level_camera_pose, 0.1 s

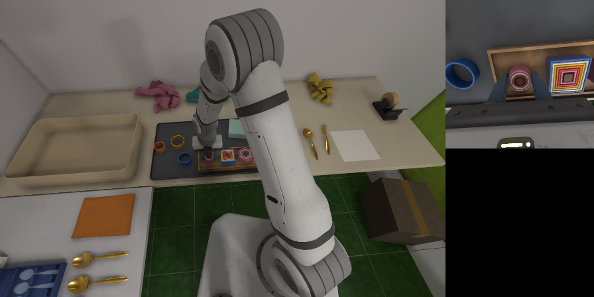R -58 716 439, 0 100 1, 100 0 8, 40. Camera 1559, 0 83 56, 100 0 0
R485679360500600501600500508040

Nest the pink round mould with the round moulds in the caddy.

R485674360500600501600500508053
